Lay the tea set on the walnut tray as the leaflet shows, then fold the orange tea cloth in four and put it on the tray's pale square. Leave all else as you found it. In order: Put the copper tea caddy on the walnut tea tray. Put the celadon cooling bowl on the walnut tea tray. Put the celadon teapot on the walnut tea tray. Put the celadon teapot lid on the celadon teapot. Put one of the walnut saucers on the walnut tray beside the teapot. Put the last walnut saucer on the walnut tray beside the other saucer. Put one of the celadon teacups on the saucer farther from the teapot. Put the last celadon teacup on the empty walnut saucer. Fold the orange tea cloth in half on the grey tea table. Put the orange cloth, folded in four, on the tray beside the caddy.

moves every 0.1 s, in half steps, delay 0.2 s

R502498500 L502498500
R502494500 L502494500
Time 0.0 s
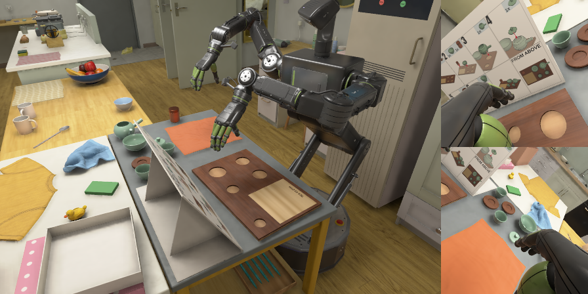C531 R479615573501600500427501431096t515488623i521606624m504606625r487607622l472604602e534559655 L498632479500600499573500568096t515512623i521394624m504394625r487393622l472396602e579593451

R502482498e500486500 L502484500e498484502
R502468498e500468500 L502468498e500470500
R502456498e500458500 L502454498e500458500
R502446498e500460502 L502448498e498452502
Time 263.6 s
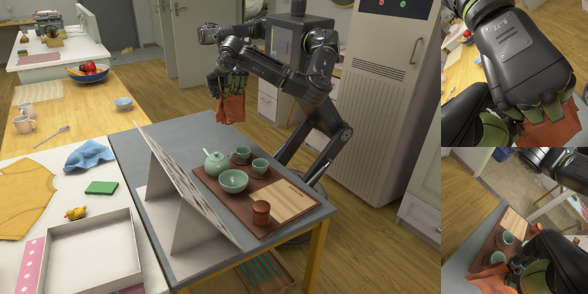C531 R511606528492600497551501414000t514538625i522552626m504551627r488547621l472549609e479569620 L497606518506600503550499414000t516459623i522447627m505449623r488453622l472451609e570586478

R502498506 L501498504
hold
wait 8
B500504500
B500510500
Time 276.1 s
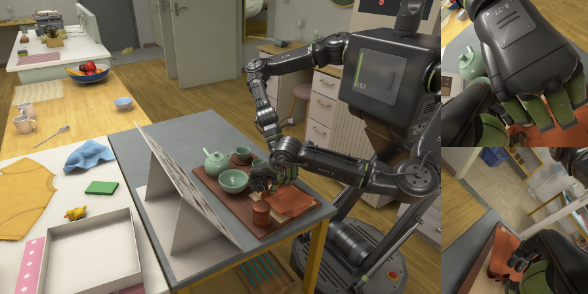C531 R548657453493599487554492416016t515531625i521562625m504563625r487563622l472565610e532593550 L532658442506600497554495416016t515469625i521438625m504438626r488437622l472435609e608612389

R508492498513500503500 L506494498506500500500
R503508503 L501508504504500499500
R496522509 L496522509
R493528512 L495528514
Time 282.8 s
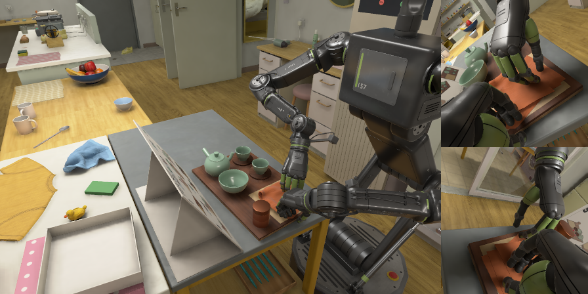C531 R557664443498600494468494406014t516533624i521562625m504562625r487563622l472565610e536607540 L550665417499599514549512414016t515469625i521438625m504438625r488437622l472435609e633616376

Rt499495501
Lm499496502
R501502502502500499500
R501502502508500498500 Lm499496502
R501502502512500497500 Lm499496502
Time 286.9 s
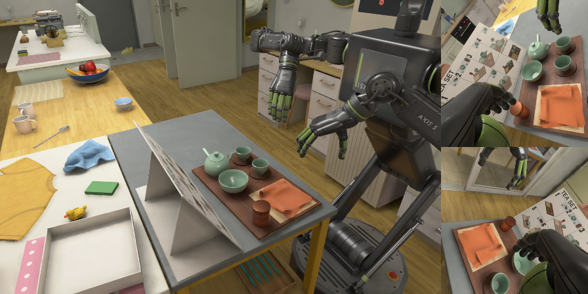C531 R549607479501600502463502407080t515499625i521594625m504594626r487595622l472596607e538569574 L562607417501600501594499466080t515501625i521406625m504406625r487405621l472404607e636591362

L502500501500500500500
L501500502
hold
hold
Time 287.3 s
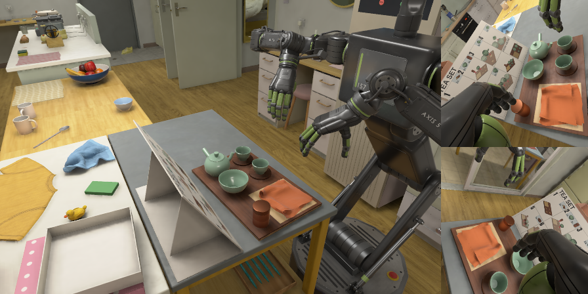C531 R549606479500600502462502407080t515499625i521594625m504594626r487595622l472596607e538568574 L563606417501600501595499468080t515501625i521406625m504406625r487405621l472404607e636590362

hold
hold
hold
hold
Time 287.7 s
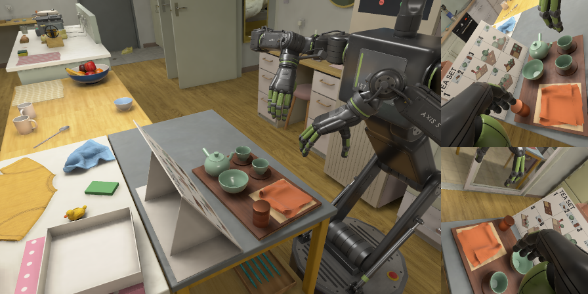C531 R549606479500600502462502407080t515499625i521594625m504594626r487595622l472596607e538568574 L563606417502600501595499468080t515501625i521406625m504406625r487405621l472404607e636590362

hold
hold
hold
hold
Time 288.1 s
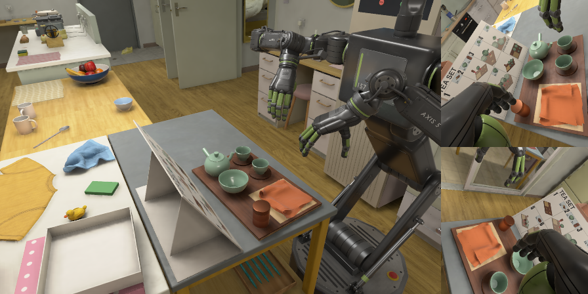C531 R549606479500600502462502407080t515499625i521594625m504594626r487595622l472596607e538568574 L563606417502600501595499468080t515501625i521406625m504406625r487405621l472404607e636590362

done
